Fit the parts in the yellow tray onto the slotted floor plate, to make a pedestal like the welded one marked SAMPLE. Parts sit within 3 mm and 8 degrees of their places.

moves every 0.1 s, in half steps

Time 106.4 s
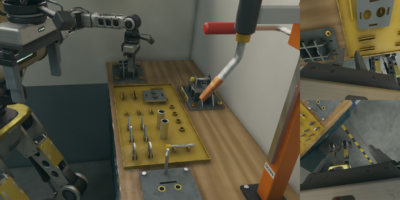C530 R448569373500600500473500404110e380529354 L484640552500600500471500404030e417591583

L524500370498556500500
L524500370498556500500
L526500370500554500500
L525500368500554500500
L523500368498556500500e605466440
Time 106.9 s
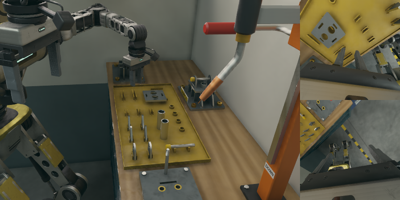C530 R448569373500600500473500404110e380529354 L491640516500600501427500432030e444584574

L524500370498556500500
L526498372498554498500
L526500370498550500500
L526500370498544500500
L524500372498536498500e571486390
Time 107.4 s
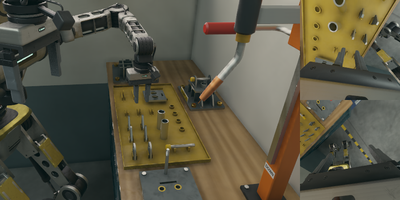C530 R448569373500600500473500404110e380530354 L497640484499600500405499469030e470577550

L524498376500526498500
L523498392500516498500
L517502415498508500500
L511512446
L507522473
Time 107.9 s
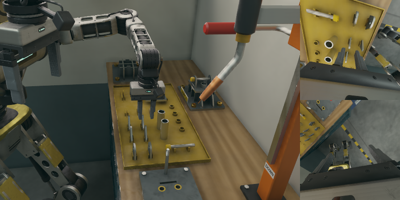C530 R448569373500600500473500404110e380529354 L501642457499600500401499483030e480577526

L505526491
L504524499
L500516500
hold
hold
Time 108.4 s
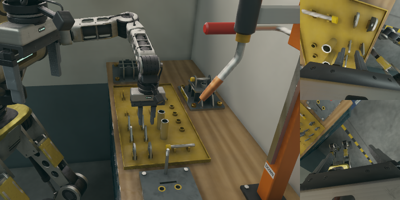C530 R448569373500600500473500404110e380529354 L501646457500600500401500483030e481580525

hold
L502510502
L502522502
L500540502e501510496
L500550500
L500542500
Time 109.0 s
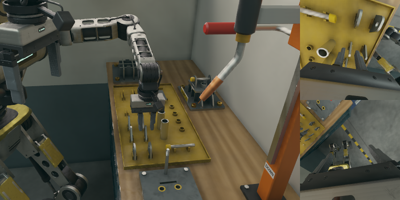C530 R448569373500600500473500404110e380530354 L502654457500600500401500483030e481582524

L500528500
L500514500
hold
L500500500
hold
L500500500500500500470
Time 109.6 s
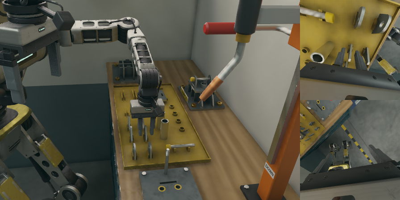C530 R448569373500600500473500404110e380530354 L502658457500600500401500483030e481584524

hold
hold
hold
L500496500
L500480500
L500458502
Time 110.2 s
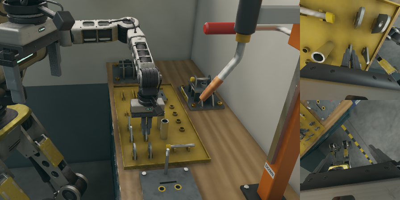C530 R448569373500600500473500404110e380530354 L502656457500600500401500483005e481584524

L499428510500494500500
L495408525500488500500
L491414556500474500500e477456559
L489434588500458500500e466464581
L484464613500440502500e452484601
